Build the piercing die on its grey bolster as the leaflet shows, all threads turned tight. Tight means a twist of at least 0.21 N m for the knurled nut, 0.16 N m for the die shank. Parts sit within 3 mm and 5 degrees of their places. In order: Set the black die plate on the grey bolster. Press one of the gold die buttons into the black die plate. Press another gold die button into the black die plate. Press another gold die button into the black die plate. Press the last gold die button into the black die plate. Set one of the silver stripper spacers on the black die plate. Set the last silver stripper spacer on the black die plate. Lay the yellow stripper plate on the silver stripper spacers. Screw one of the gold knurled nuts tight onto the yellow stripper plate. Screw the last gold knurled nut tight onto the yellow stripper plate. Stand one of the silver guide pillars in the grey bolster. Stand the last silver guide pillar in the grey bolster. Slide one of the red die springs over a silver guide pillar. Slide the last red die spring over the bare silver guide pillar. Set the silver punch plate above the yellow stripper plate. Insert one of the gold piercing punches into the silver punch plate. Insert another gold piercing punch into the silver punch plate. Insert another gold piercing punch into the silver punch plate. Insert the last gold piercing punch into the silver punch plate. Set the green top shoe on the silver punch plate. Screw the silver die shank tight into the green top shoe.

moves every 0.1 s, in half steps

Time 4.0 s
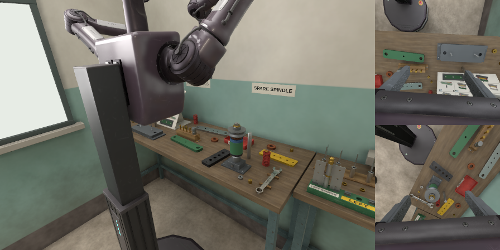C522 R523532464500600500520500598110e549453392 L434549542500600499432500573110e374463498

R536520481500538497500e503502479
R535520479500538497500e503502479
R535520479500536500500e512510483
R535520479500536500500e519514485
R536520481500536500500e518516488
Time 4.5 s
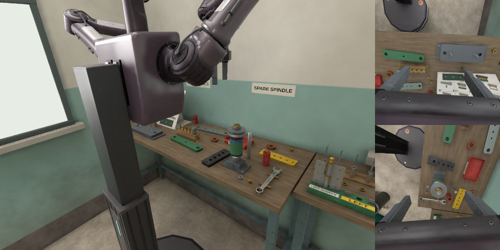C522 R533538459500600500553500585110e552455386 L434549542500600500432500573110e374463498

R536520481500538500500
R535520479500538500500
R532520479500536500500
R535520479502536499500
R535520479502536499500
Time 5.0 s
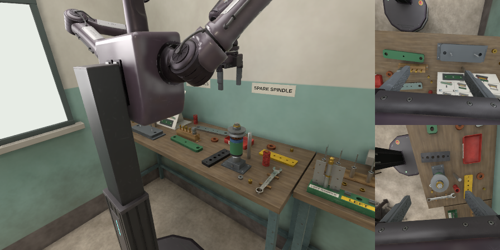C522 R543543455500600500579500561110e557460382 L434549542500600499432500573110e374463498

R535522479500536500500
R536522481500538500500
R536520481500538500500
R535520479499536498500e507512486
R533520481499536498500e507510486
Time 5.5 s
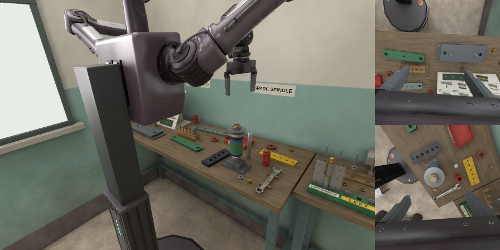C522 R553550450500600499596500530110e561466377 L434549542500600499432500573110e374463498

R534518482502538499500
R536520481500538500500
R535520479500536500500
R535522479500536500500
R533520481500536500500
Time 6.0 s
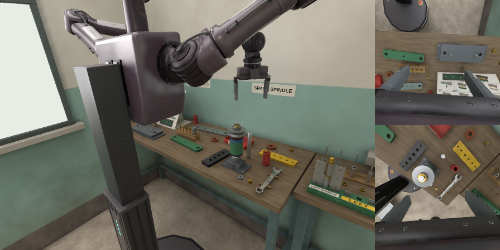C522 R563556445499600499600500494110e564471373 L434549541500600500432500573110e374463498

R534520482502536499500
R534520482502538499500
R535520479499538498500e505512493
R535520479499536498500e503510495
R533520483500536500500e505512493
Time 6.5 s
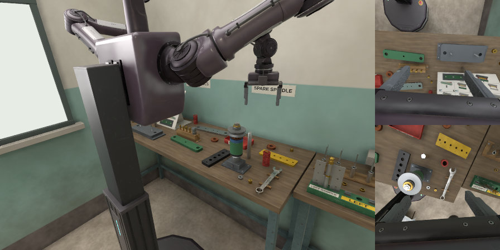C522 R572561441500600499592500460110e565475369 L434549541500600500432500573110e374463497

R529516484500530500500
R521512488502522499500
R511506491500514500500
hold
hold
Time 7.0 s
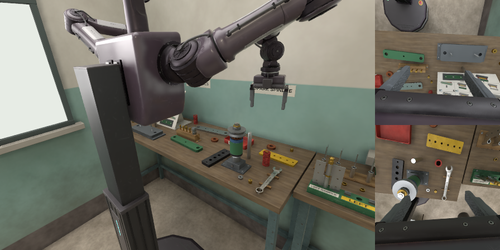C522 R577564439499600499584500446110e566478368 L434549541500600500432500573110e374463497

hold
hold
hold
R497498497
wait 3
L499500498
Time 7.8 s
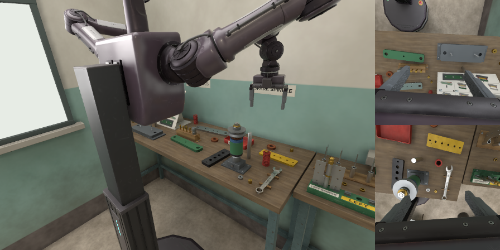C522 R576564439500600499584500447110e566478368 L434549541500600500432500573110e374463497

L500504497500498497500
L503508497498498494500
L507512496495498491500e487524516
L511518494493496488500e482534520
R497500497 L516522494492494484500e481542521
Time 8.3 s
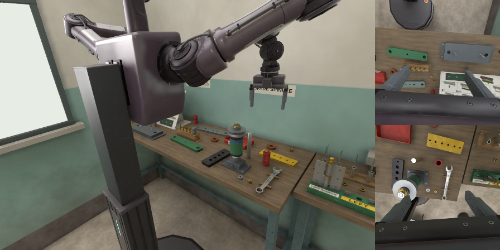C522 R576564439500600499584500447110e566478368 L435551541505600497431506572110e371468499

L522528495490494482500e481550524
L529532491488496482500e481558531
L537534485486496480500e487564534
L549538481485498479500e491570539
L559540477485500479500e497578544
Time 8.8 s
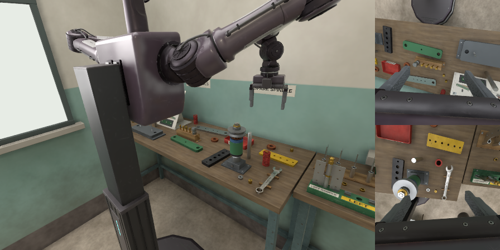C522 R576564439500600499585500447110e566478368 L445561539525596485431529567110e366484507

L570538471483504480500e505582550
L579536464483506480500e516580551
L587534457482510481500e529580557
L593530449484514484500e545574561
L595526443487518487500e558564561
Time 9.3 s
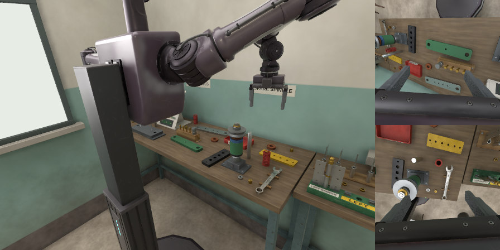C522 R576564439500600499585500447110e566478368 L468571529539586467443551565110e372505521

L594522435490520490500e568556561
L591518431492522494500e578544557
L584516429497524497500e588526554
L575514431503526500500e599512551
L565514434505528503500e602496543
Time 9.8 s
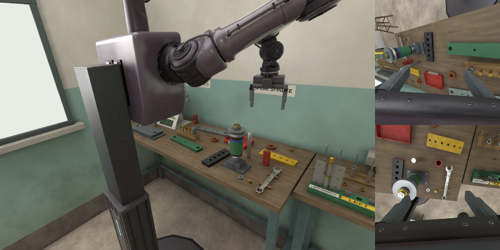C522 R576564439500600499584500447110e566478367 L492577511534582454461556573110e394515536

L553516441509526505500e602486536
L543518452516524507500e600470527
L532520461520524509500e599460520
L522518474523522509500e592456508
L515518487525520511500e588450500
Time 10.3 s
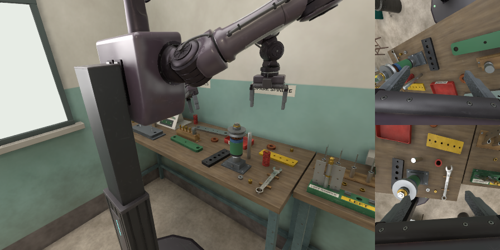C522 R577564439500600499584500447110e566478367 L504582499517591462476542588110e420507543

L510518500526516510500e577446493
L508514509528514508500e572446487
L502512519528512508500e560450485
L502508524526510507500e553448480
L499506527524508507500e548458479
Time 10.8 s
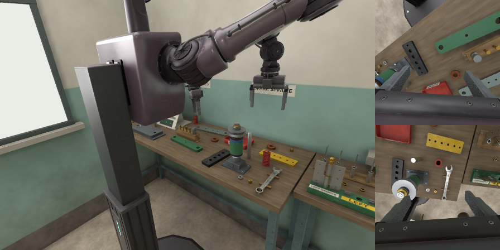C522 R577564439500600499584500447110e566478367 L506586503505599484486516598110e438492539

L499502527521506506500e539464481
R497498500 L498500525518504503500e532472482
L498498520514504501500e521476485
L497498513510502502500e517484489
L498498507e512492493
